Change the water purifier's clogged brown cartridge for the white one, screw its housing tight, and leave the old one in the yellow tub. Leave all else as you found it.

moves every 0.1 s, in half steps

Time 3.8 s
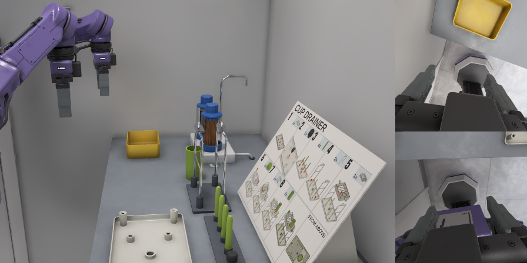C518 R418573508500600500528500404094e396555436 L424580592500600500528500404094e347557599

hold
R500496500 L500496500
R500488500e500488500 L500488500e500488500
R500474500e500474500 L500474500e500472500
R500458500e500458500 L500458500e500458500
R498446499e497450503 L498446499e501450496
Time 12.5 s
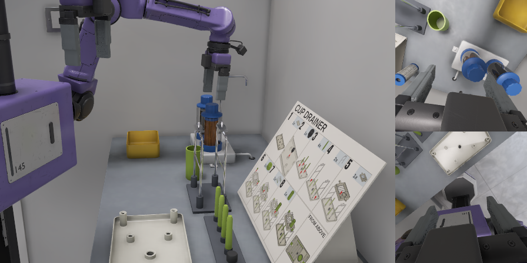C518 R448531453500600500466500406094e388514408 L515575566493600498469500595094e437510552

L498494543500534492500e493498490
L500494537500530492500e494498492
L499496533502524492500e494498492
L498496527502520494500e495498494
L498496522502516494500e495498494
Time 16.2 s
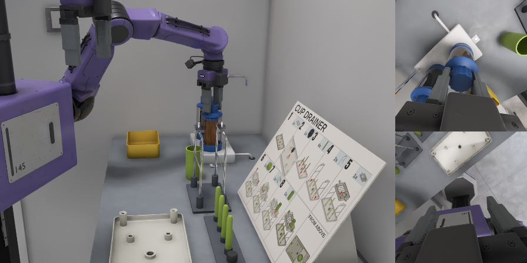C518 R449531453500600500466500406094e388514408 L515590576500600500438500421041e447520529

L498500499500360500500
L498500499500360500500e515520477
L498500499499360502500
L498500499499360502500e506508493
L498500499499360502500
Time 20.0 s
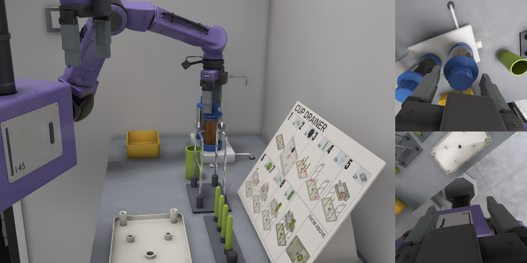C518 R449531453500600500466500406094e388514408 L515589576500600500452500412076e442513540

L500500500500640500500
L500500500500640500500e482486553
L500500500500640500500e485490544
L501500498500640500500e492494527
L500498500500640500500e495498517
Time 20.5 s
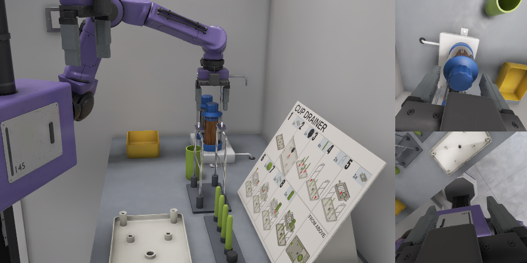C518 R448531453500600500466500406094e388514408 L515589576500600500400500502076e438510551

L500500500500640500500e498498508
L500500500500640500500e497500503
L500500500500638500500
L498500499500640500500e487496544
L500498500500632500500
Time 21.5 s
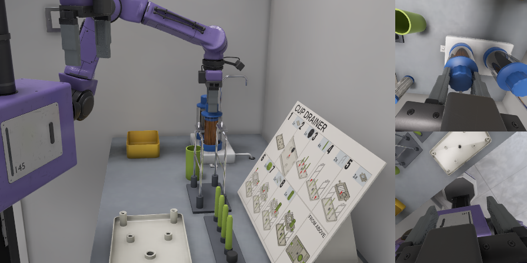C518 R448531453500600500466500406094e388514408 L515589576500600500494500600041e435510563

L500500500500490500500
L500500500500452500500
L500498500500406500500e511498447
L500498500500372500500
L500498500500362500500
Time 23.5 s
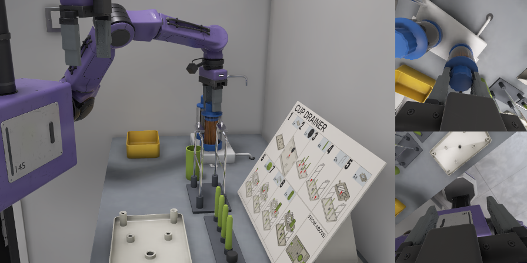C518 R449531453500600500466500406094e388514407 L515589576501600500559500419041e448521526

L498498499499360502500
L498498499499360502500
L498498499499368502500e502504499
L499498498499408502500
L499500498500454500500
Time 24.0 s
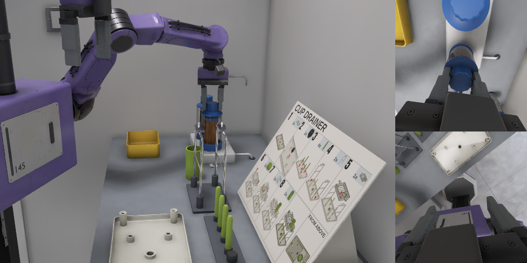C518 R449531453500600500466500406094e388514408 L515589576500600500600500506041e449523524

hold
hold
hold
L498500499499548502535
L498500499499596502500
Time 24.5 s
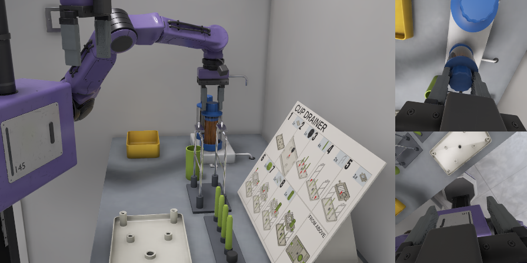C518 R449531453500600500466500406094e388514408 L515589576500600500600500506056e449523524

L500498500500632500500e489482522
L500498500498640499500
L500500500500640500500e488484521
L500500500500640500500
L500500500500640500500e488482526
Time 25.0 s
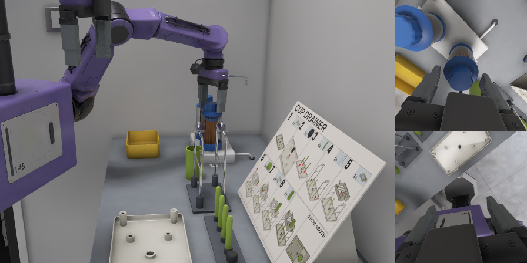C518 R448531453500600500466500406094e388514408 L515589576500600500555500417076e446519529

L500500500500640500500
L500500500500640500500
L500500500500640500500e484482535
L500498500500640500500
L500498500500640500500
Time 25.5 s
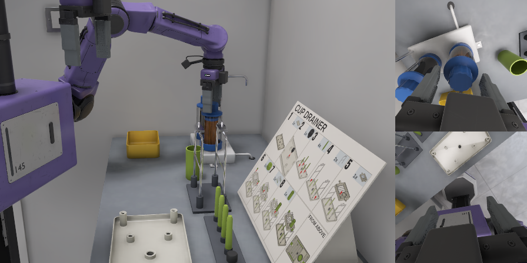C518 R448531453500600500466500406094e388514408 L515589576500600500452500412076e443515537

L498500499500640500500e483482545
L498500499500640500500
L499500502500640500500
L500500500500640500500e482488555
L500500500500640500500e487492538
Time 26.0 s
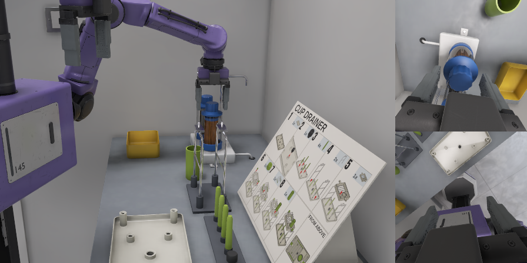C518 R448531453500600500466500406094e388514408 L515589576500600500400500501076e439511549

L500500500500640500500e493496517
L500498500500640500500e498498506
L500500500500640500500e495498517
L500500500500640500500
L500500500500632500500
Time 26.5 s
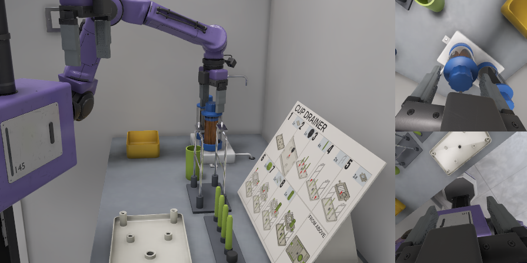C518 R449531453500600500466500406094e388514408 L515589576500600500455500589076e437510554

L500500500498592499500
L500500500498544499460
L500500500500512500460
L501500498500500500460
L500498500500500500460
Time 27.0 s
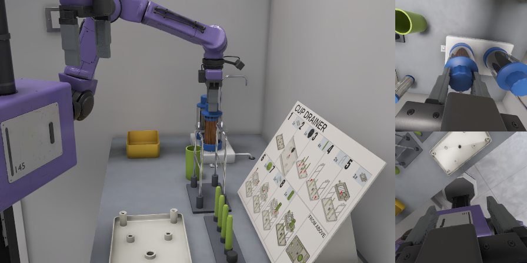C518 R448531453500600500466500406094e388514408 L515589576500600500494500600041e436510561

L500498500500490500500
L500498500500452500500
L500498500500406500500
L500498500500372500500
L500498500502362501500e519506428
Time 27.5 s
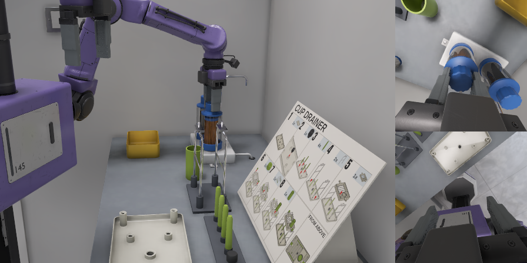C518 R449531453500600500466500406094e388514408 L515589576500600500450500587041e437510555

L500498500502360501500
L500498500502360501500e520514431
L500498500502360501500
L500498500502360501500e519518441
L498498499502360501500
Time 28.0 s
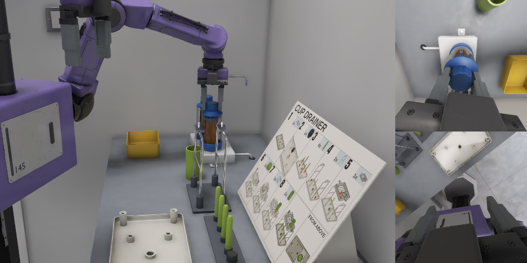C518 R449531453500600500466500406094e388514408 L515589576500600499400500496041e441513541

L498498499502360501500e521522450
L498498499502360501500
L498498499501360502500
L498498499499360502500e519522464
L498498499499360502500
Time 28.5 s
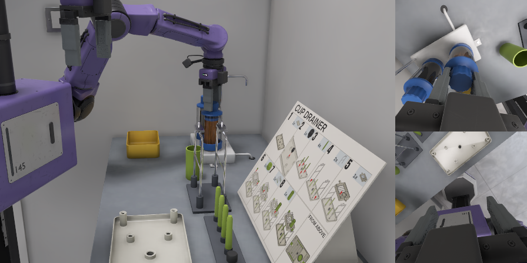C518 R449531453500600500466500406094e388514408 L515589576501600500457500410041e445517532

L498498499499360502500
L498498499499362502500e516520475
L498498499499360502500
L498498499499360502500
L498498499500360500500e513518483
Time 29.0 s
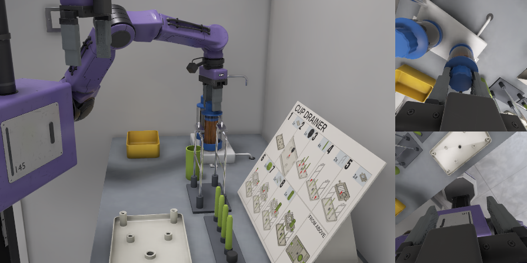C518 R449531453500600500466500406094e388514408 L515588576500600500559500419041e448521526

L498498499500360500500
L498498499500360500500e504506495
L499498498500368500500
L498498499498408499500
L499498498500454500500
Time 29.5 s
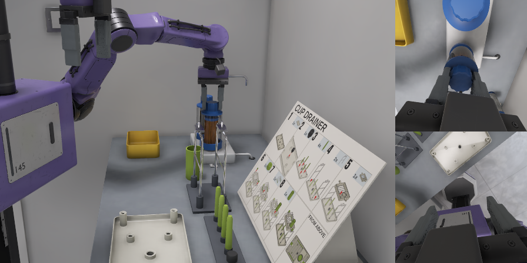C518 R449531453500600500466500406094e388514408 L515588576500600500600500506041e449523524

hold
hold
hold
L498500499500548500535
L498500499498596499500e492488512
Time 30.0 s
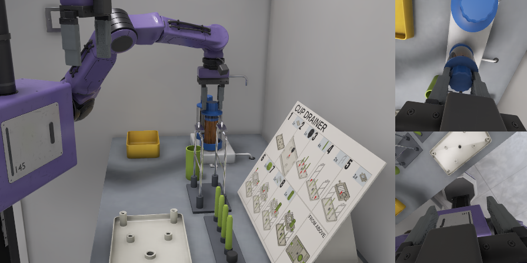C518 R449531453500600500466500406094e388514408 L515588576500600500600500506052e449523524

L498498499498632499500
L500498500500640500500
L502500501500640500500e488482521
L500500500500640500500
L500500500500640500500
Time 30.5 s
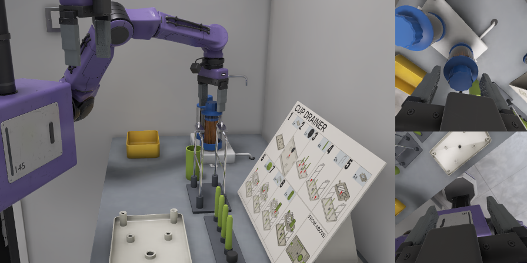C518 R448531453500600500466500406094e388514408 L515588576500600500555500417076e447519529

L500500500500640500500e485482529
L500500500500640500500
L500500500500640500500
L500498500500640500500e483480537
L500498500500640500500
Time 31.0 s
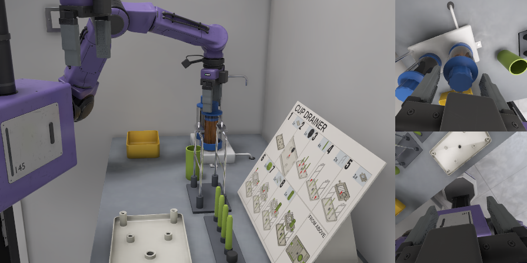C518 R449531453500600500466500406094e388514408 L515588576500600500452500412076e443515537

L500500500500640500500
L500500500500640500500e482482547
L500500500500640500500
L500500500500640500500
L500500500500640500500e485492537
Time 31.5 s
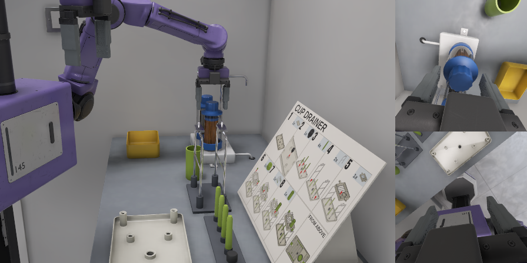C518 R448531453500600500466500406094e388514407 L515588576499600500400499501076e439511548

L500498500500640500500e493498517
L498498499500640500500e493498517
L499500498500640500500
L500500500498640499500e485494560
L499500502498632499500e483498574
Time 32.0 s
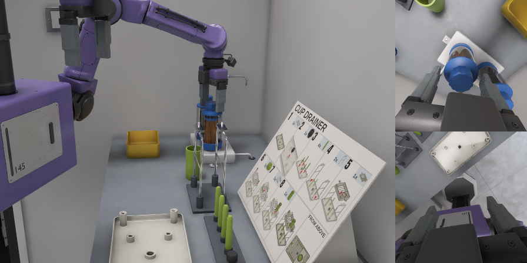C518 R449531452500600500466500406094e388514408 L515588576500600500455500589076e437510556

L499500502500592500500
L501500498500546500460
L501500498500512500460
L501498498500500500460
L500500500500498500490
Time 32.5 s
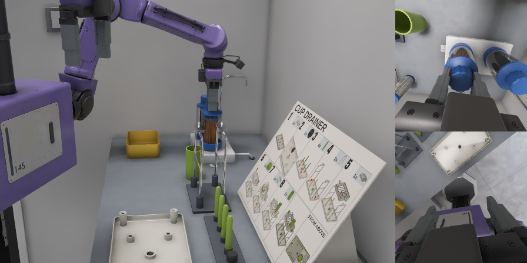C518 R449531453500600500466500406094e388514407 L515588576500600500494500600041e435510563

L500500500500490500490
L500500500500452500490
L500498500500406500500
L500498500500372500500
L500498500500362500500
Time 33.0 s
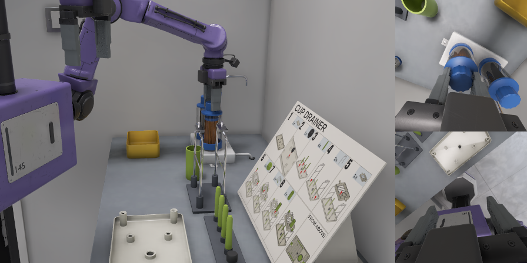C518 R449531453500600500466500406094e388514408 L515588576500600500450500586041e437510557

L500498500500360500500e519508428
L500498500500360500500
L500498500502360501500
L500498500502360501500e519516441
L500498500502360501500
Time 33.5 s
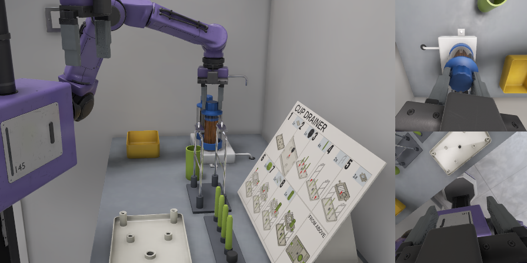C518 R449531453500600500466500406094e388514408 L515588576500600499400500496041e441512543

L498498499502360501500
L498498499502360501500e518522453
L498498499502360501500
L498498499501362502500
L498498499501360502500e519522464
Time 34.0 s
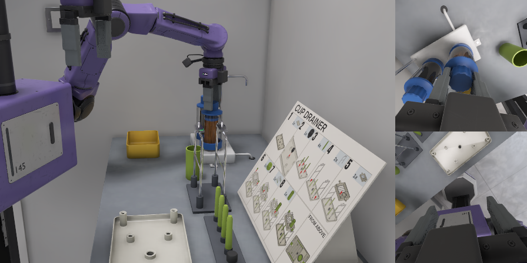C518 R449531453500600500466500406094e388514408 L515588576501600499457500410041e444516533

L498498499501360502500
L498498499499360502500
L498498499499360502500e516520475
L498496499499360502500
L498494499499360502500e514520479
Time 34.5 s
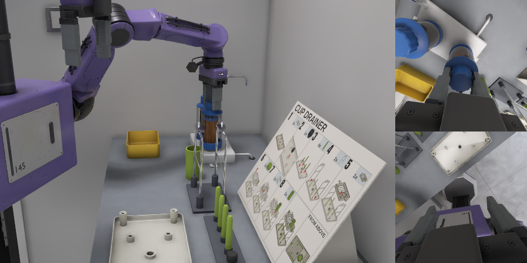C518 R449531453500600500466500406094e388514408 L515588576501600500559500419041e447521526

L498494499499360502500
L498492499499360502500e513516485
L498492499500368500500e510514488
L499490498500408500500e507508492
L499492498500454500500e502502499
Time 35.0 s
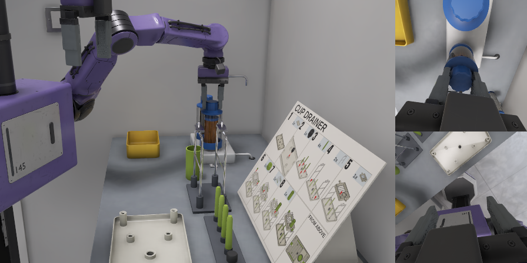C518 R449531453500600500466500406094e388514408 L515587576500600500600500506041e450524523

Le502500501
hold
hold
hold
hold
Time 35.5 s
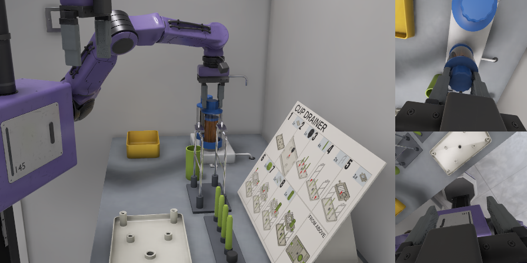C518 R449531453500600500466500406094e388514408 L515587576500600500599500512041e450524523

L498474499
L500448500
L499412502
L499390502e481474530
L498382499e482474532
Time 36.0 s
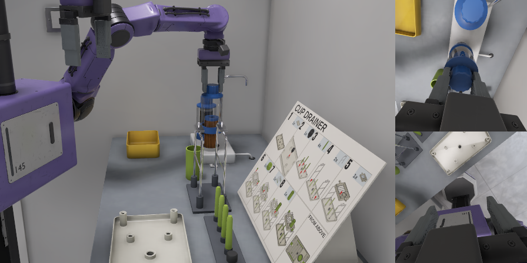C518 R448531453500600500466500406094e388514408 L515571576500600500599500512041e447521526

L495392503e484476533
L476418510e477476522
L452442523e468478511
L420466537e456478495
L397486547e450482485
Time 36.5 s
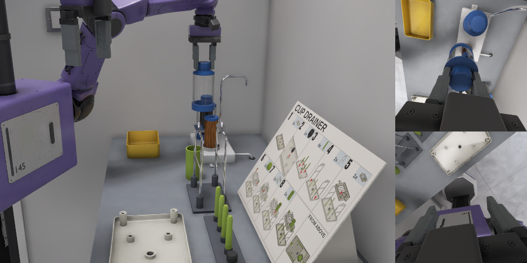C518 R449531453500600500466500406094e388514408 L505556580500600500599500512041e441516530

L392514550e452488478
L397546547e453490482
L420580537499500502500e462490489
L444606527e469488499
L468624516e492496500
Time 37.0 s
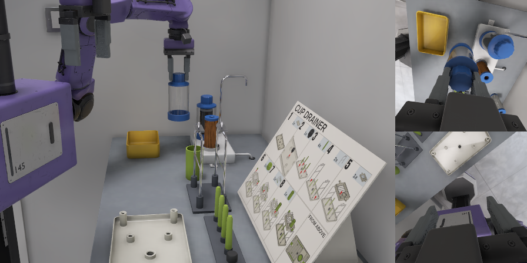C518 R448531453500600500466500406094e388514408 L487571589500600500599500512041e431513527

L484630506
L494626500
L498614499
L498590499
L498562501
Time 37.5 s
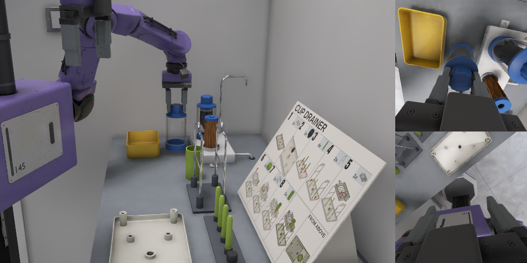C518 R449531453500600500466500406094e388514408 L486596590500600500599500512041e436514527

L498532499
L500512500
hold
hold
hold
L500500500500500500521
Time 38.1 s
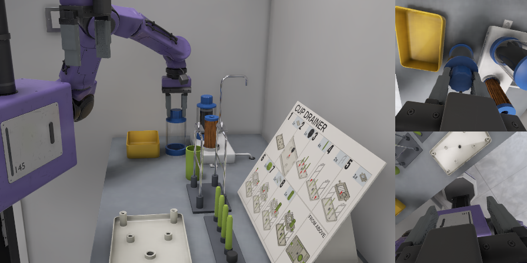C518 R449531453500600500466500406094e388514408 L485599590500600500599500512041e437515527

hold
hold
hold
L500488500500500500514
L500468500e492498493
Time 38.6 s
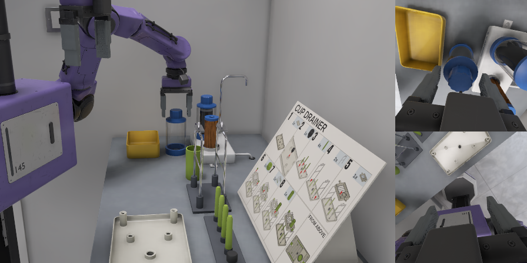C518 R449531453500600500466500406094e388514408 L485599590500600500599500512076e437515527

L505446497496500499500e486494498
L515436490492500498500
L540440476484500497500
L572456461476500497500
L596474449470500497500
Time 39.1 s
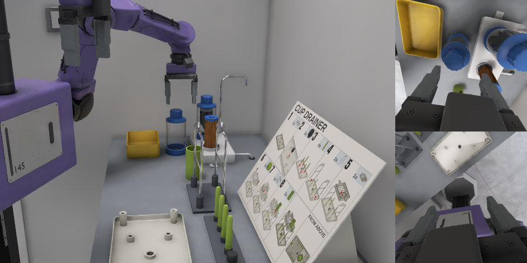C518 R448531453500600500466500406094e388514407 L492587586501600492599500512076e435513531

L610492443468500497500
L606512443468500497500e553512561
L594532448468500495500e555518554
L568552461474500495500
L538572478
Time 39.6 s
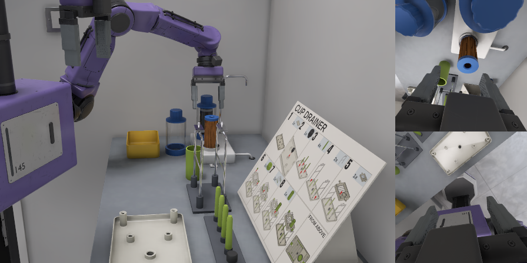C518 R449531453500600500466500406094e388514408 L513590575503595469599500512076e446515543

L515576492492500498500
L502566499
L500544500
hold
hold
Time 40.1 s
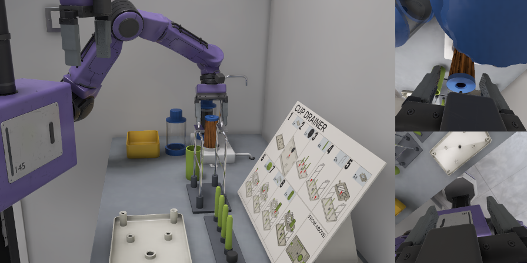C518 R449531453500600500466500406094e388514408 L515602573504594466599500512076e451518545

hold
L500500500500500500466
L500500500
hold
hold
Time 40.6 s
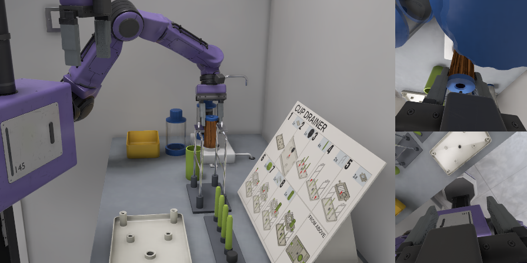C518 R448531453500600500466500406094e388514408 L515603573504594466599500512046e451518545

hold
L500500500500500500495
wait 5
L501502498
hold
hold
L500502500
hold
L500498500
L500480500
L496458499e483490493
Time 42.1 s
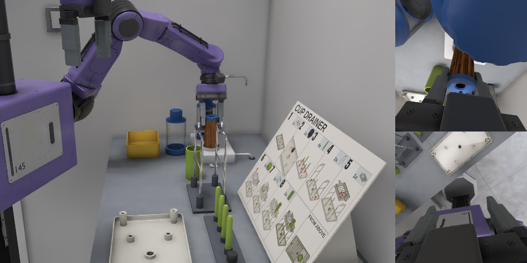C518 R449531453500600500466500406094e388514408 L515601573504594466599500512046e451518546

L483440495500504500500e472482488
L464440487500512500500
L430454477500524500500
L398474470500534500500
L374488469500540500500
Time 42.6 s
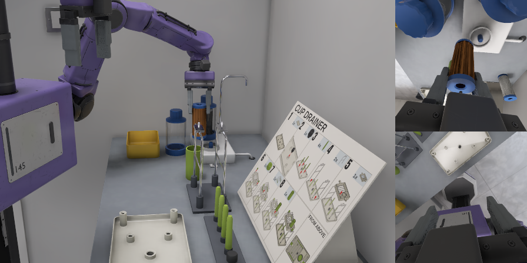C518 R449531453500600500466500406094e388514407 L502591569500594466600499497046e441512541

L366494475499544502500e416478459
L363498491499544502500e422484467
L364500510499546502500e431490472
L368502532499546502500e450496471
L371502550499546502500e477504466
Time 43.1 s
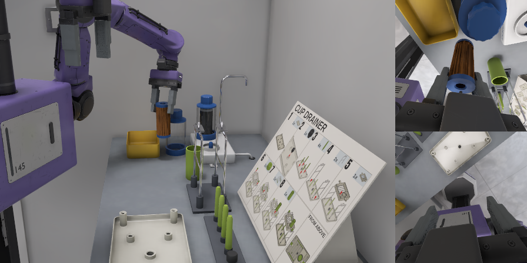C518 R448531453500600500466500406094e388514408 L472591571488594468593499463046e424509534

L380504561501544502500e502512465
L392510564501542502500e519512472
L416518553501536502500e533514478
L441526537501528502500e540514485
L469522520e531512488
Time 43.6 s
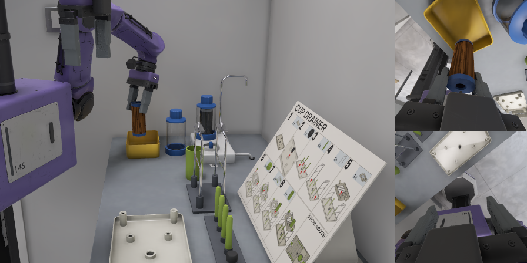C518 R448531453500600500466500406094e388514407 L452594582480594472580500440046e427511528

L489512509502508501500e516508494
Le505504497
hold
hold
L500518500
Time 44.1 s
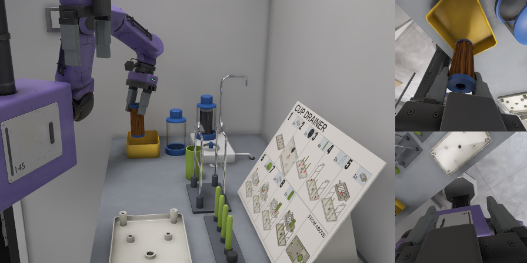C518 R448531453500600500466500406094e388514408 L452595583479594473579500438046e429512527

L500540500
L500564500
L500574500
L500564500
L500548500e530508513
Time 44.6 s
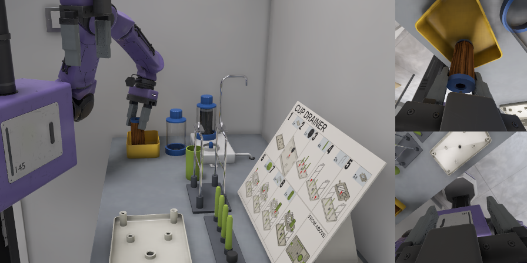C518 R449531453500600500466500406094e388514408 L452609583479594473579500438046e435513531

L500524500
L500510500
hold
hold
hold
L498502499500500500518
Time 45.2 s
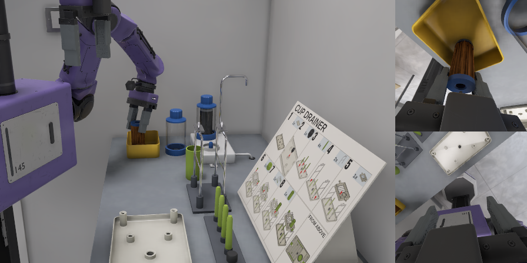C518 R448531453500600500466500406094e388514408 L452611583479594473579500438046e437513532

hold
hold
hold
L500486500500500500530
L500466500
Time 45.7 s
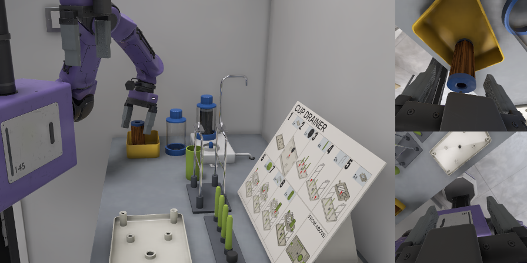C518 R449531453500600500466500406094e388514408 L451610582479594473579500438094e437513531

L504446499500502500500
L512434495501506498500
L532438484503514497500e458494479
L563452468506526495500e455490491
L592472456509540492500e463490500
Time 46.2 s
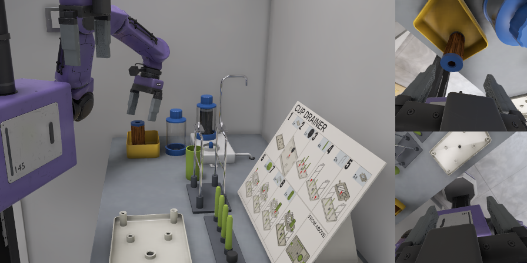C518 R448531453500600500466500406094e388514408 L459597579478595478571500430094e428512527

L611488449510552486500e479494502
L618500447511560482500e489494509
L620504445510566480500e500496508
L621506444509568478500e511500505
L621506444505570476500e523506498
